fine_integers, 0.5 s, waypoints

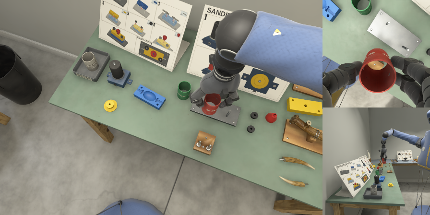R 629 -254 212, 0 0 -100, 36 -93 0, 45, tips 0 -34 176, 15 34 178, -15 34 178. Base. Camera 285 -169 901, 38 10 -92, 21 -98 -2
62906,-25358,21214,30856,5773,-47,4487,0,-3369,17623,1517,3370,17815,-1517,3366,17787,0,0,0

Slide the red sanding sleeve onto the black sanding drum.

68624,-7750,22904,30700,6758,-3,3028,0,-2158,17339,1517,2271,17593,-1517,2360,17584,-13,12,5
